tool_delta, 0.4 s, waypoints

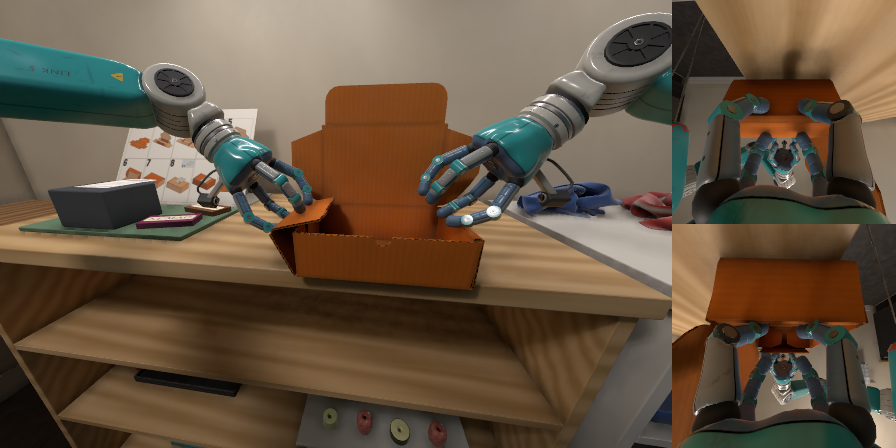R 143 75 297, -71 70 10, -58 -50 -65, 48, tips 0 -32 124, 27 0 123, 0 30 123, -30 0 123. L -66 95 326, 71 70 -10, -39 50 77, 46, tips 0 29 123, 30 0 123, 0 -30 123, -30 0 123. Base. Camera 163, 0 33 94, 100 0 0

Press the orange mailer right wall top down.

R489496506500502502492t500503498i496500498m500487496r512500496 L498510498500500500500t500500500i500500500m500500500r500500500 B500500500
